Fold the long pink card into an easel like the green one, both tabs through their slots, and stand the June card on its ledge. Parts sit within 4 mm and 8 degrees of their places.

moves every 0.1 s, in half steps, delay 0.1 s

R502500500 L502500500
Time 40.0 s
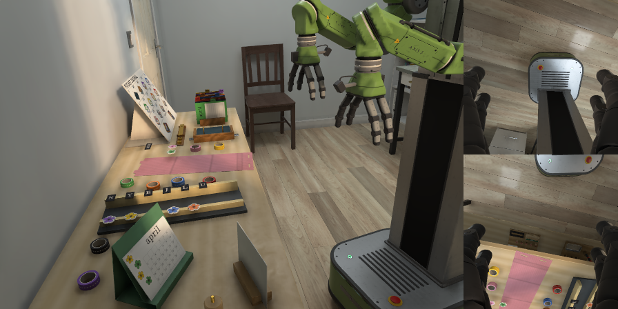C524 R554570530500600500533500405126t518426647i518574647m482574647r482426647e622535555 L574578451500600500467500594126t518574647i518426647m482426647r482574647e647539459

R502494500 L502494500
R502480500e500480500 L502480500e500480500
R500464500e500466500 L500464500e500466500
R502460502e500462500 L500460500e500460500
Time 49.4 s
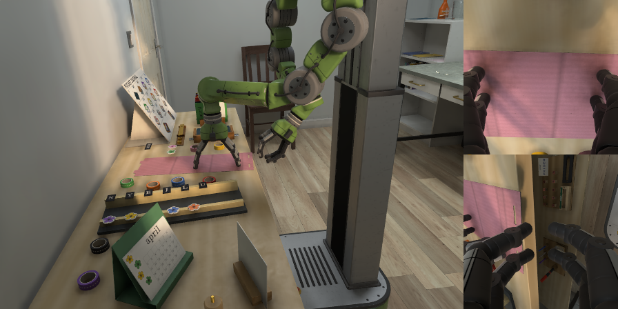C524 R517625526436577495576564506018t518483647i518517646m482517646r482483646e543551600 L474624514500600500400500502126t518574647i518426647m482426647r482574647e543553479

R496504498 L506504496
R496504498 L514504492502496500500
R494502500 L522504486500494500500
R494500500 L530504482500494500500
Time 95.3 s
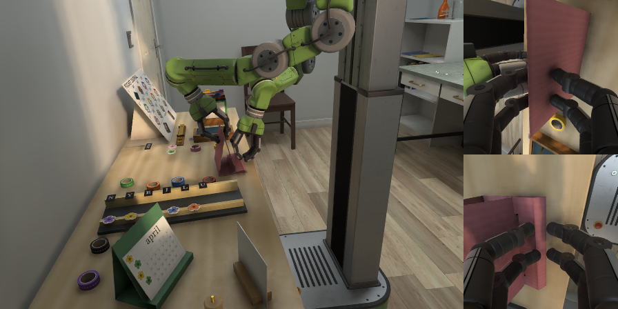C524 R497622522467594496593533513013t519486647i518515646m482515647r482491645e561553587 L480599518547588506413547488022t518520647i518482646m482483646r482520647e522534485

R500504498r500494502
R500508500r500494503 Lm500499500
R500510500r500493503
R500512500r500491504
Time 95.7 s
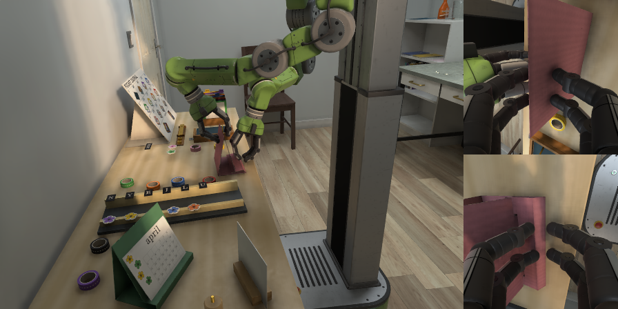C524 R496622521467594495594533512013t519486647i518515646m482515647r482490644e561553587 L480599518547588506413547488025t518521647i518480647m482481646r482521647e522534485

R500514500t500500499r500490505 Lr500499500
R500512500r500491504
hold
hold
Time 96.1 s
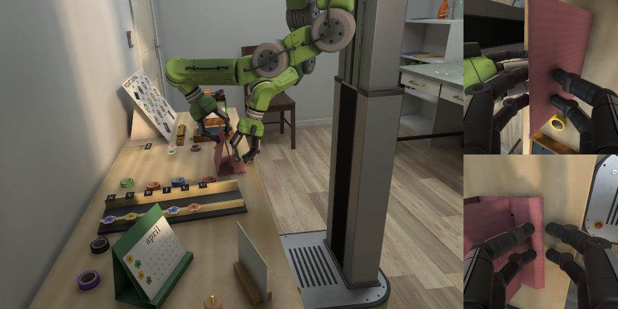C524 R496623521467594495594533512012t519486646i518514646m482513646r482486646e561553586 L480599518547588506413547488025t518521647i518480647m482480646r482520647e522534485

Ri500501501r500493503
Rm500502501 Lt500499499
Ri500502501r500493503
hold
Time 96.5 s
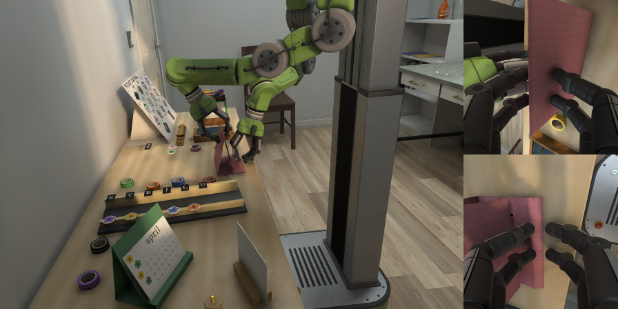C524 R496623521467594495594533512011t519486646i518513646m482513646r482486647e561553586 L480599518547588506413547488025t518521647i518480647m482480646r482520647e522534485

Rm500503501 Lt500499500
Ri500503501r500493502
Ri500503502m500503502 L502500498500502500500t500501500i500498500m500498500r500501500
L502500494500502502500r500502500
R500504500m500504502 L502500490500500504500t500503500i500496500m500496500r500504500
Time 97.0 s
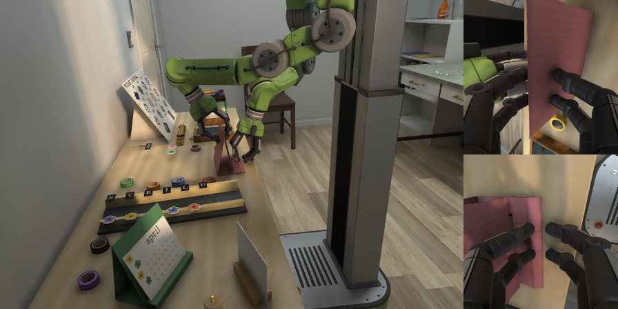C524 R496623521467594495594533512011t519486646i518513646m482513646r482485647e561553586 L480599518546588506412547488026t518521646i518479647m482479646r482521647e522534485

R500502500i500504502 L504502478500500508500t500503500r500504500
R498502500r500495501 L508504466498500510500t500503500
Rm500504501r500497500 L512506456498500512500t500501500
R498502500r500498500 L512508456498500516500t500502500i500497500m500497500r500503500
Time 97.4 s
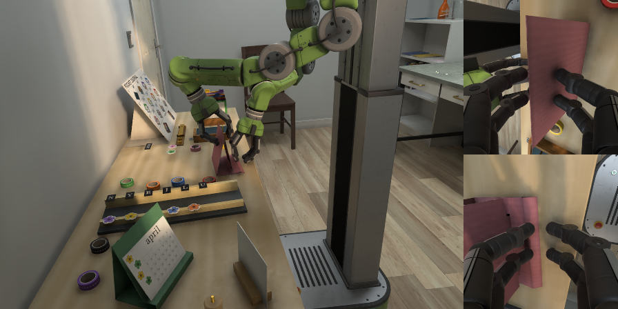C524 R496623521468594496594533512013t519486646i518515647m482515647r482482648e561553586 L481600511540591506409541488032t518524646i518476647m482476646r482525647e528536482

Rr500499500 L510512464496500518500
R496502502r500500501 L508516474496500522500i500498500m500498500
R496504502 L506524484496500528500
R496504500r500501500 L506530490494502532500r500499499e564526481
